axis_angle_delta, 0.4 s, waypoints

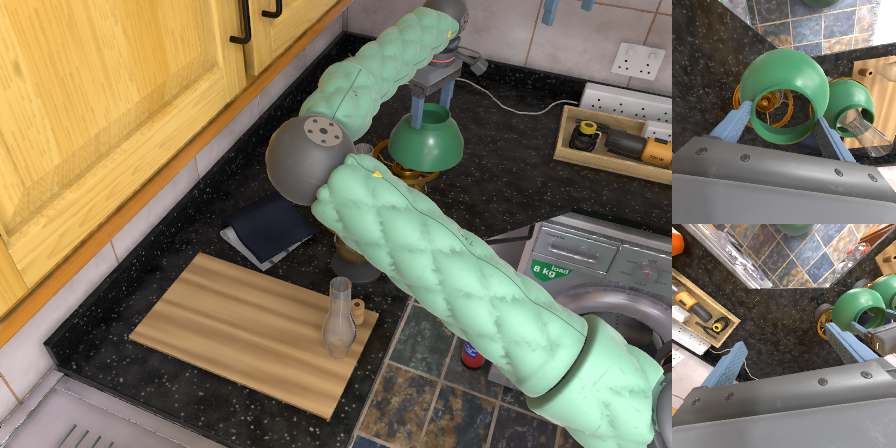R 689 -277 552, 0 0 -100, 0 100 0, 110. L 784 -33 358, 0 0 -100, -17 99 0, 86. Base. Camera 53 752 1027, 58 -43 -69, -59 -81 1

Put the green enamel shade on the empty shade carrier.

right position: 0.0 0.0 0.0
left position: 7.3 -3.0 -4.7; rotation: -0.19 -0.98 0.01 0.3; gripper: 8.0
base: 0.0 0.0 0.0
